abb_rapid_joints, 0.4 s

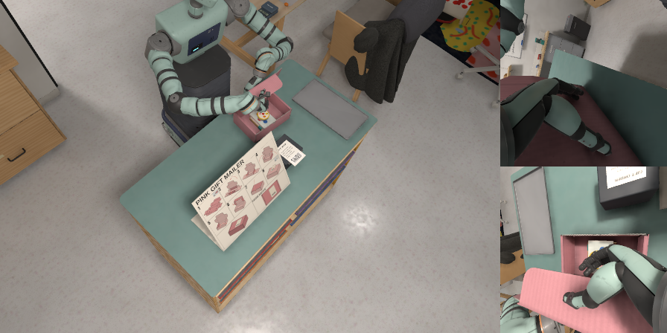R joints 93 43 -52 71 147 -99 123, 571 -6 1008, -52 82 -24, 42 0 -91, 44, tips 15 9 104, 17 66 105, 3 64 105. L joints 61 38 -34 120 94 -95 2, 472 22 880, 35 -2 -94, 9 100 1, 81, tips 13 11 103, 18 -89 104, 3 -90 105. Torso joints 153. Base. Camera 1217 -752 2239, -31 34 -89, 66 75 5
T_ROB_R: MoveAbsJ [92.5,43.4,-51.5,71.1,146.8,-98.8,123.2], vmax, fine, tool0;
T_ROB_R: g_MoveTo 43.5;
T_ROB_R: Set_thumb [14.8,9.0,103.8];
T_ROB_R: Set_index [17.2,66.0,105.2];
T_ROB_R: Set_middle [3.4,64.4,105.4];
T_ROB_L: MoveAbsJ [61.3,37.6,-34.3,120.0,94.1,-95.5,1.5], vmax, fine, tool0;
T_ROB_L: g_MoveTo 80.6;
T_ROB_L: Set_thumb [12.9,10.9,103.0];
T_ROB_L: Set_index [17.9,-89.2,104.2];
T_ROB_L: Set_middle [3.2,-90.2,105.4];
Set_torso [153.2];
Set_base [0.0,0.0,0.0];

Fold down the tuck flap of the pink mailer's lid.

T_ROB_R: MoveAbsJ [89.0,45.2,-50.9,78.4,140.3,-93.3,122.1], vmax, fine, tool0;
T_ROB_R: g_MoveTo 35.3;
T_ROB_R: Set_thumb [9.6,8.1,103.1];
T_ROB_R: Set_index [17.2,65.0,105.2];
T_ROB_R: Set_middle [3.5,64.9,105.6];
T_ROB_L: Set_thumb [12.9,11.3,103.6];
T_ROB_L: Set_index [18.0,-89.2,104.4];
T_ROB_L: Set_middle [3.2,-90.0,105.5];
Set_base [0.1,0.1,0.0];
